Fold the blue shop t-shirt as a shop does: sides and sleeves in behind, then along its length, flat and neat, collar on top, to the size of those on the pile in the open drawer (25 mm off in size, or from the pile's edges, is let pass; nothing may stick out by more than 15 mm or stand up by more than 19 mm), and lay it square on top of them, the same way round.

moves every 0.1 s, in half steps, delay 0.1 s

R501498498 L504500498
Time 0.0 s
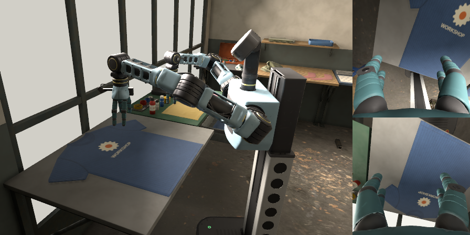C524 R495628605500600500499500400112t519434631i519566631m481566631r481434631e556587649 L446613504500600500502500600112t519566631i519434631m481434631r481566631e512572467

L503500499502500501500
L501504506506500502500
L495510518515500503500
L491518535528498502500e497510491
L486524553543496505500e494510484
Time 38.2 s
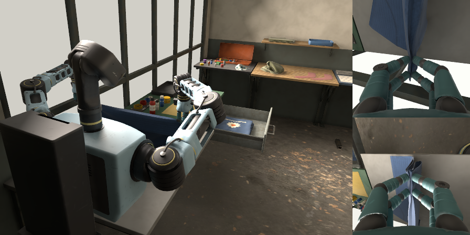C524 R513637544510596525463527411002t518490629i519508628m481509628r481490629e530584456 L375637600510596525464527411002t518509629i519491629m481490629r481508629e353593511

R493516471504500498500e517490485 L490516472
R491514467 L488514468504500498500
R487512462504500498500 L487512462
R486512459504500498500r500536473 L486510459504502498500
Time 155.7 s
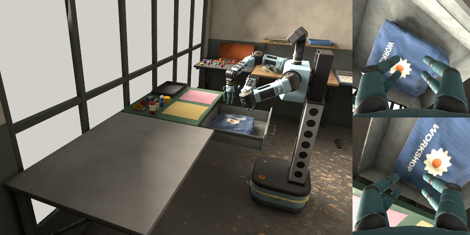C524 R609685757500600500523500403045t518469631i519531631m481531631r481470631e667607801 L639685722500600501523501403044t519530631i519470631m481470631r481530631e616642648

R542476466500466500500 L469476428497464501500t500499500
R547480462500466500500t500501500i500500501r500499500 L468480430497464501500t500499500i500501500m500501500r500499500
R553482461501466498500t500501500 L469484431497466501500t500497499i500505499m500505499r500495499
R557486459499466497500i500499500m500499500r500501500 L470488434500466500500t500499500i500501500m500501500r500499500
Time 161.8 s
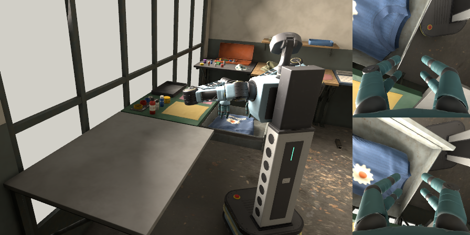C524 R630679676500600500501500400041t518471632i519528631m481528631r481472631e700599693 L581680675500600500501500400041t519528631i519472631m481472631r481528631e520631630

B511548421
B510547424
B509544429
B508540435
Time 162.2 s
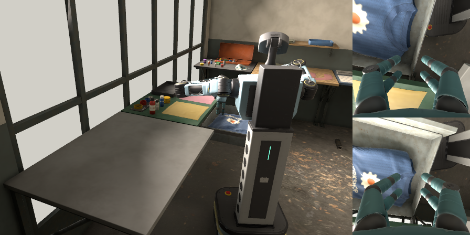C524 R627679679500600500478500402041t518471632i519528631m481528631r481472631e699599680 L579680689500600500479500402041t519528631i519472631m481472631r481528631e510631660

B507536442
B506531450
B505525459
B503518469
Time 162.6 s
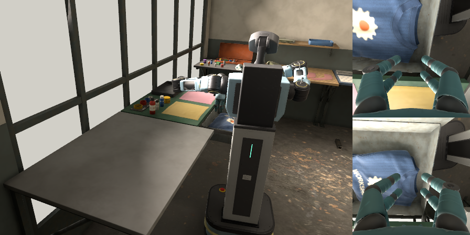C524 R625679682500600500463500407041t518471632i519528631m481528631r481472631e697599672 L580680699500600500464500407041t519528631i519472631m481472631r481528631e507632681

B502512480
hold
hold
hold
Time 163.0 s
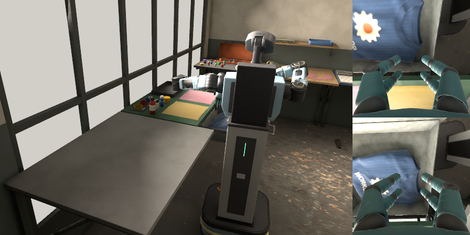C524 R625679683500600500460500408041t518471632i519528631m481528631r481472631e697599670 L581680702500600500460500408041t519528631i519472631m481472631r481528631e506632686

hold
hold
R497506498t500501499m500499500 L497506498i500501500m500501500r500499500
R498514496t500502499i500499500r500501500 L496514495t500499500m500502500
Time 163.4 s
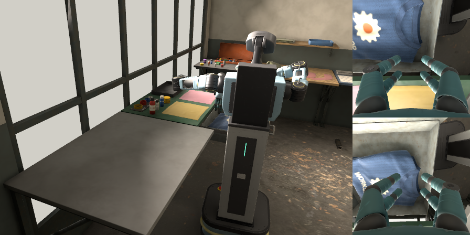C524 R625679683500600500460500408040t518471631i519528631m481528631r481472631e696599670 L580680702500600500461500408040t519528631i519472631m481472631r481528631e506631685

R496522495t500505499i500493499m500494499r500506499 L494522491t500495499i500506499m500507499r500494499
R494528494t501500500i500499500m500499500r500500501 L491526492t500499500i500501500m500501500r500499500
R492532494t500504499i500493498m500493498r500506499 L490532491t500496499i500506499m500506499r500495499
R492538494500498500500t500500501i500499500m500499500r500500501 L490536491t500499500i500501500m500501500r500500501
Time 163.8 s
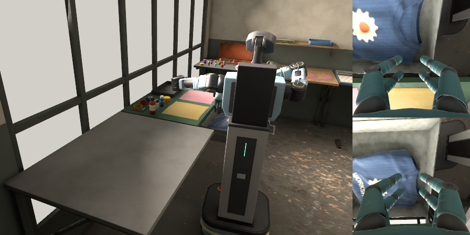C524 R624683682500600500460500408034t519474630i519524631m481525631r481475631e695601671 L579684701500600500461500408034t519525631i519475631m481476631r481525631e505632684

R490542493t500503500i500495499m500495499r500505499 L490540491500498500500m500499500
R492546494t500499501i500501501m500502501r500499501 L490544491m500501500r500500501
R492548494t500501500m500501501 L491546492m500499500
R492550494502498501500i500501501m500501501r500500501 L491550492m500501500
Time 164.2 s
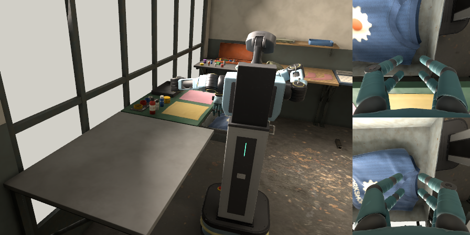C524 R622691681500600499461500408031t519475631i519522631m481523631r481476631e692605673 L577691700500600500461500408032t519524631i519476631m481477631r481524631e503633681

R493552496t500504499i500495499m500495499r500506498 L491552492t500496499i500506499m500506499r500493498
R494554494t500501500i500499500m500499500r500501500 L491552492t500498500i500502500m500502500r500498499
R496554495t500504499i500494498m500494498r500506498 L493554493t500495499i500507499m500507498r500492498
R496554495t500499500i500501500m500501500r500499500 L494552494500498500500t500499501i500500501m500499501r500500501
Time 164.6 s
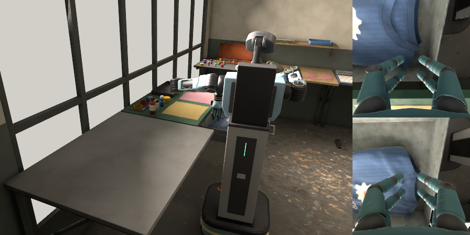C524 R621699681500600500461500408026t519478631i519520630m481521630r481479631e689610674 L576699699500600500461500408026t519521630i519479630m481480630r481520630e503635680

R497552498500498500500t500503499i500496499m500496499r500505499 L496552495t500498499i500504499m500505499r500496499
R498550496t500505499i500492498m500492498r500509498 L496548495t500501501i500498501m500498501r500503501
R499546497t500508498i500487496m500487496r500513496 L498546496
R499542497t500498501i500504501m500504501r500495501 L499542494m500497501
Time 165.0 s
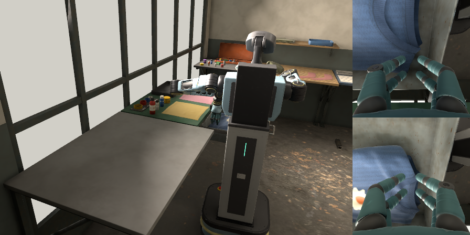C524 R621707681500600499462500407013t519483629i519512628m481513628r481488629e687615675 L575707698500600499462499407025t519521631i519480631m481481631r481520631e503637679

R499538497m500508503 L499538497
R499532497 L501532498
R501522498 L499522497
Ri500502501
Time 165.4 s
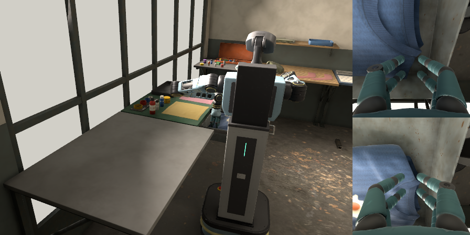C524 R621713681500600500462500407024t519479631i519520630m481520631r481479630e686618676 L575713698500600499462499407026t519521631i519479631m481479631r481521631e504639679

hold
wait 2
R501504498t500498500i500502500m500502500r500498500 L503504499t500502500i500498500m500498500r500502500
R503510499 L504508501
R503516499m500502500 L504514501502500501500m500498500
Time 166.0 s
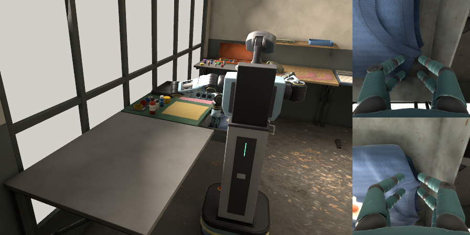C524 R621714681500600500462500407027t519478631i519522631m481522631r481478631e686619676 L575714698500600500462500407028t519522631i519478631m481479631r481522631e504640679

R504520501 L504518501
R504520501503500499500e494506501 L504518501
R504518501e494504501 L503516502
L503512502
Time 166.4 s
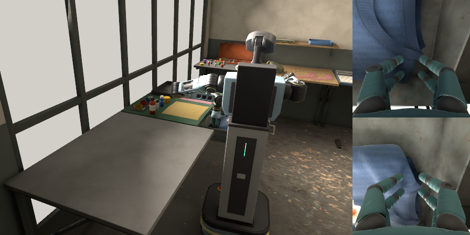C524 R621717681500600500462500407029t519477631i519523631m481523631r481477631e685620676 L576717699500600500462500407030t519523631i519477631m481477631r481523631e505641679

L503506499
hold
hold
R501500498
L501500498i500499500m500499500
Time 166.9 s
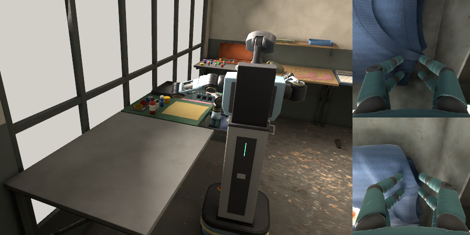C524 R621718681500600501462501407029t519477631i519523631m481523631r481477631e685620676 L576718699500600500462500407030t519523631i519477631m481477631r481523631e505642679

R501502498 L501502498
L501504498
R501502498 L501504498
L501504498
R501502498
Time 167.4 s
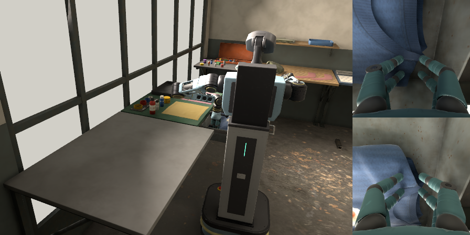C524 R621718681500600501462501407029t519477631i519523631m481523631r481477631e684621676 L576719699500600500462500407030t519523631i519477631m481478631r481523631e505642679

hold
R501502498 L501502498
Lm500498501
R501502498 Li500498501
L501502498
R501502498
Rr500500501
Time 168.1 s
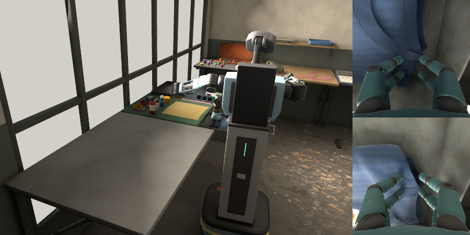C524 R621719681500600501462501407029t519477631i519523631m481523631r481477631e684621676 L576719699500600501462500407030t519523631i519477631m481477631r481523631e505642679

L501504498500500500500i500498500m500498500
hold
Rt500499501 Lm500497500
Rr500499500 Lm500497501
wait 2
R501502498
Rr500499500 Li500497501
hold
Lm500497501
R500502500
hold
Rt500504499i500495499m500495499r500504499 Lt500496499i500504500m500504500r500495499
R501502498t500510497i500486496m500486496r500513496 Lt500489496i500515495m500515495r500484495
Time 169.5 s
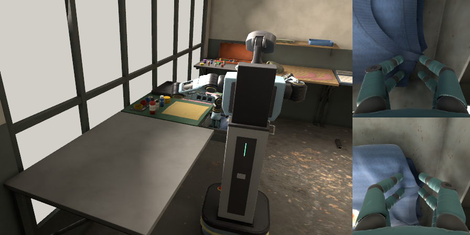C524 R621719681500600501462501407029t519477631i519523631m481523631r481477631e684621676 L576719699500600501462501407030t519523631i519477631m481477631r481523631e505642679

Rt500515494i500479492m500478491r500521492 Lt500483493i500524490m500524490r500475490
R501502498t500513495i500482493m500481492r500519493 Lt500486495i500522491m500522491r500479491
Rt500506499i500493498m500492498r500508498 Lt500508503i500490504m500490504r500511504
R501498498t500501501i500499501m500498500r500503500 Lt500512505i500484507
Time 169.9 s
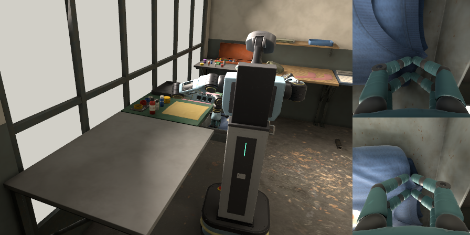C524 R621719681500600501462501407000t519490627i519506626m481507626r481491626e684621676 L576719699500600500462500407000t519509626i519496625m481494626r481506626e505642679

Rt500502501m500497500r500504500
Rt500503500i500497500m500496499r500505499 Lr500506502
R501500498i500496499m500495499 Li500495501
Rt500504499m500494498r500506498
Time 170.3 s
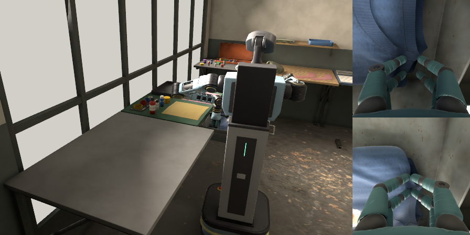C524 R621719681500600501462501407000t519491629i519507628m481507628r481491628e684621676 L576719699500600500462500407023t519520631i519481631m481481631r481520631e505642679

Rt500502500i500498500m500497500r500504500 Li500496501
Rt500501500i500499500m500499500r500502500 Li500496501
Rt500502500i500498500m500497499r500503499
R501494498t500510495i500485493m500484492r500516492 L500494500
R501488498t500520489i500473482m500472481r500528481 L500486500
R503482499499500502500t500524485i500467475m500466474r500534474 L502480501i500497501
R502478501 L503478502t500504500i500494500m500496500r500504500
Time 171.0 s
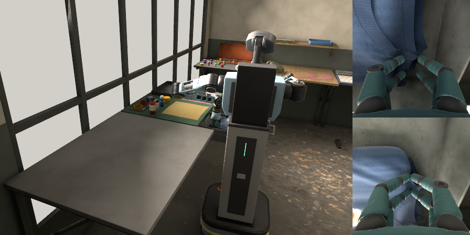C524 R621718681500600501462501407000t519492629i519506628m481507628r481492629e685621676 L576718699500600500462500407025t519520631i519479631m481480631r481520631e505642679

R503478502r500534474 L503478502t500505500i500495500m500495500r500505500
R502478504 L502478504i500498500
R503482502 L502482504
L502488501
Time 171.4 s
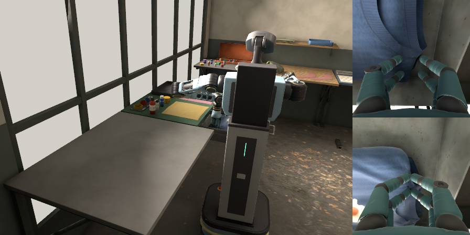C524 R622715682500600500462500407000t519492629i519506628m481506628r481492629e686619676 L576715700500600500462500407034t519525631i519475631m481476631r481524631e505641679

Lr500501500
R501498498
hold
hold
L501502498
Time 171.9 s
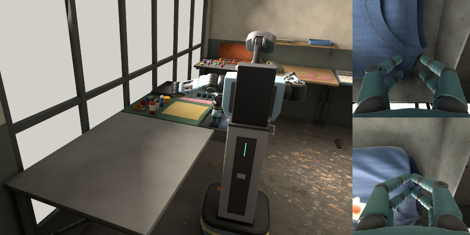C524 R622714682500600500462500407000t519492629i519506628m481506628r481492629e686618676 L576714700500600500462500407034t519525631i519475632m481475631r481525631e505641679

L503506499503500499500
L502510501504500498500
L502512501
L502514501504500498500
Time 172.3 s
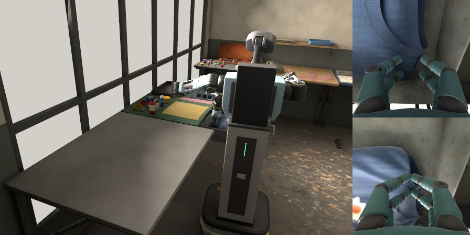C524 R622714682500600500462500407000t519492629i519506628m481506628r481492629e686618676 L576715700501600502462502407034t519525631i519475632m481475631r481525631e505641679

L502514501507500497500
L502512501
L502510501
hold
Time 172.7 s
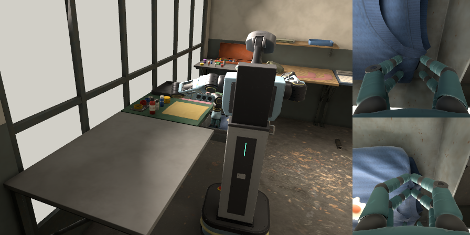C524 R622714682500600500462500407000t519492629i519506628m481506628r481492629e686618676 L576717701502600504462505407034t519525631i519475632m481475631r481525631e505642679

hold
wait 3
L501502498m500499500
L501504498i500500499
L501506498
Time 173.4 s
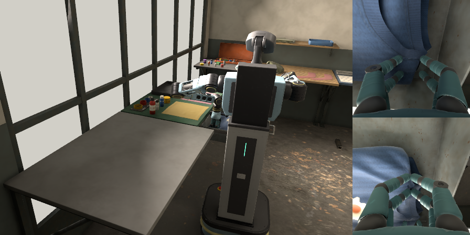C524 R622714682500600500462500407000t519492629i519506628m481506628r481492629e686618676 L577718701502600504462505407034t519525631i519475631m481475631r481525631e505642679

L501506498m500499501
L501506498i500499500
hold
hold
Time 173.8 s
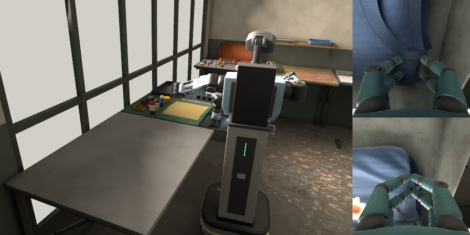C524 R622714682500600500462500407000t519492629i519506628m481506628r481492629e686618676 L577719701502600505462505407033t519525631i519476631m481476631r481525631e505642679

Lm500498501
L501504498
Li500498501m500497500
hold
L499504497
Lm500497501
hold
Li500498501m500497501
L500504500m500497501
Li500498501
hold
Lm500496501
hold
Li500497501
hold
L501506498i500499500m500498501r500499500
Lt500494498i500510497m500509498r500490497
